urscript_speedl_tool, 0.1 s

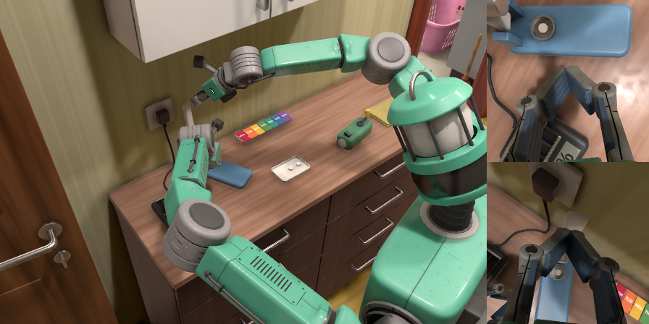R -141 757 1060, -64 69 34, 48 2 88, 0. L -102 906 965, 8 84 53, 97 4 -22, 0. Base. Camera 1023, -1 68 73, 100 2 0

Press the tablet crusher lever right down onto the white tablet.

speedl(in_tool([0.106, 0.030, 0.125, 0.01, 0.30, -0.13]), a=5) # right
rq_move(254) # right
speedl(in_tool([0.003, -0.009, 0.159, -0.11, 0.21, 0.39]), a=5) # left
rq_move(255) # left
set_base([0.000, 0.000, 0.00])
